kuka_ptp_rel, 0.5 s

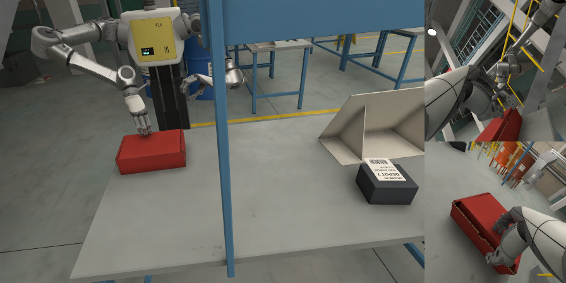R joints 86 45 -108 116 31 -53 99, 614 -33 904, 1 0 -100, 94 34 1, 56, tips 13 15 134, 25 87 135, 6 87 135, -11 88 131. L joints 2 33 4 127 110 -57 -52, 488 154 993, 26 -79 -56, -17 53 -83, 33, tips 15 -27 134, 25 -76 135, 7 -76 135, -11 -77 131. Torso joints 739. Base. Camera 1569 216 1409, -84 3 -54, 8 99 -8

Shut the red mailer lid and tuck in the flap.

R: PTP_REL {A1 -1.45, A2 -0.54, A3 0.01, A4 -0.75, A5 -1.37, A6 -0.08, A7 0.24}
R: GRIP(56.5)
R: SET_middle({middle_x 0.8, middle_y 1.0, middle_z 0.2})
L: PTP_REL {A1 0.02, A2 0.01, A3 0.04, A4 -0.07, A5 0.06, A6 -0.04, A7 -0.03}
L: GRIP(34.2)
L: SET_thumb({thumb_x -0.7, thumb_y 8.7, thumb_z 1.9})
L: SET_index({index_x 0.1, index_y -4.1, index_z 1.5})
L: SET_middle({middle_x 0.0, middle_y -2.2, middle_z 0.5})
